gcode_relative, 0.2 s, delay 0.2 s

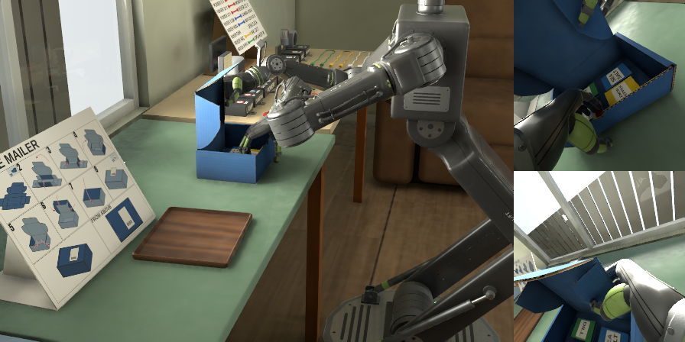R 584 -72 158, 5 90 -42, 100 -6 0, 20, tips 16 28 123, 21 62 124, 4 63 125, -12 64 121, -27 63 110. L 440 29 35, -5 0 -100, -100 3 5, 60, tips 15 -9 124, 21 -85 125, 4 -84 125, -13 -84 122, -27 -87 109. Base. Camera 54 1815 727, 20 -91 -37, -98 -22 -1

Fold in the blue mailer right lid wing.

T1 G91 G1 X0.0 Y0.0 Z0.0 A0.0 B0.0 C0.0 S0.0
T1 M100 (thumb) 0.1 0.9 -0.1
T1 M100 (index) 0.3 -1.4 0.2
T1 M100 (middle) 0.0 -2.2 -0.5
T1 M100 (little) 0.0 -1.9 -0.5
T2 G91 G1 X0.0 Y0.0 Z0.0 A0.0 B0.0 C0.0 S63.0
T2 M100 (index) 1.1 1.0 -0.1
